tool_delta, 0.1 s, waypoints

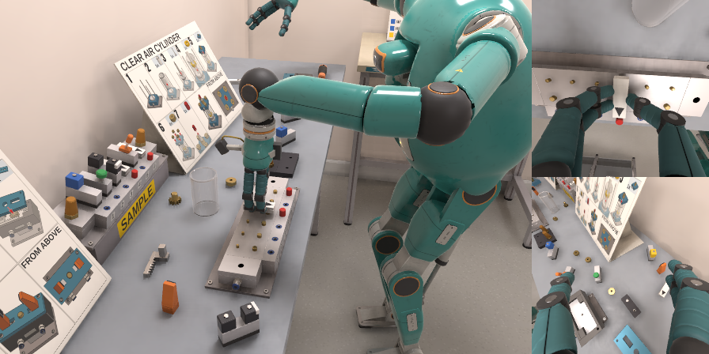R 2 366 1491, -56 65 -51, -67 0 74, 126, tips 0 -75 146, 12 74 147, -12 74 147. L -14 526 752, -1 100 -5, 21 5 98, 14, tips 0 15 145, 12 -15 146, -12 -16 146. Base. Camera 1438, 0 53 85, 100 0 0

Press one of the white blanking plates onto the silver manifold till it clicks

R500501500501500500500t500500500i500500500m500500500 L498501502500501500487t500477488i500518492m500518492 B500500500
